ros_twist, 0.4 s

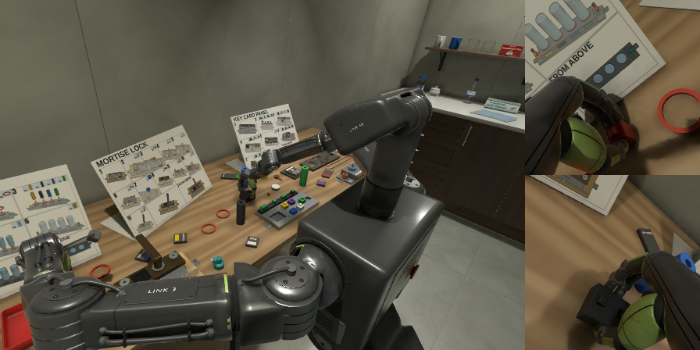R 609 -223 30, -1 0 -100, 100 -1 -1, 39, tips 15 21 124, 24 75 125, 6 75 125, -10 40 62, -21 39 56. L 621 447 29, 0 0 -100, -100 9 0, 17, tips 15 -31 123, 24 -63 125, 6 -63 124, -10 -41 62, -21 -40 56. Base. Camera -117 473 703, 59 -64 -50, -70 -71 7

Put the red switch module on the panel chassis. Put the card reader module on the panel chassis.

right_twist: {linear: {x: -0.001, y: 0.000, z: 0.013}, angular: {x: 0.00, y: 0.00, z: 0.00}}
right_gripper: {position: 0.024}
right_thumb: {thumb_x: 0.000, thumb_y: 0.000, thumb_z: 0.000}
right_index: {index_x: 0.000, index_y: 0.000, index_z: 0.000}
right_middle: {middle_x: 0.000, middle_y: 0.000, middle_z: 0.000}
right_ring: {ring_x: 0.000, ring_y: 0.001, ring_z: -0.008}
right_little: {little_x: -0.001, little_y: 0.001, little_z: -0.007}
left_twist: {linear: {x: 0.000, y: -0.003, z: 0.010}, angular: {x: 0.00, y: 0.00, z: 0.00}}
left_gripper: {position: 0.002}
left_thumb: {thumb_x: -0.002, thumb_y: -0.003, thumb_z: -0.002}
left_index: {index_x: -0.001, index_y: 0.003, index_z: -0.001}
left_middle: {middle_x: 0.000, middle_y: 0.000, middle_z: 0.000}
left_ring: {ring_x: 0.000, ring_y: 0.000, ring_z: -0.004}
left_little: {little_x: -0.002, little_y: 0.001, little_z: -0.005}
cmd_vel: {linear: {x: 0.000, y: 0.000}, angular: {z: 0.000}}
